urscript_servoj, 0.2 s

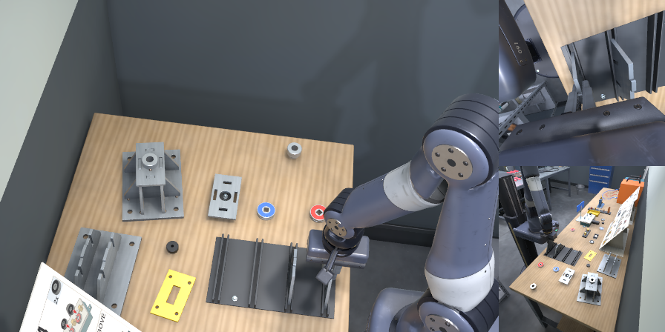R joints 33 22 131 0 27 57, 255 -126 871, 0 0 -100, 100 0 0, 6. Torso joints 504. Base. Camera 413 516 2092, 2 -58 -81, -99 -11 6
servoj([0.5730, 0.3868, 2.2923, 0.0006, 0.4653, 1.0020])
rq_move(241)
set_torso([0.504])
set_base([0.000, 0.000, 0.0000])

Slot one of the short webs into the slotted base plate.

servoj([0.5763, 0.3474, 2.2876, 0.0002, 0.5100, 0.9993])
rq_move(255)
set_base([0.000, 0.000, 0.0001])
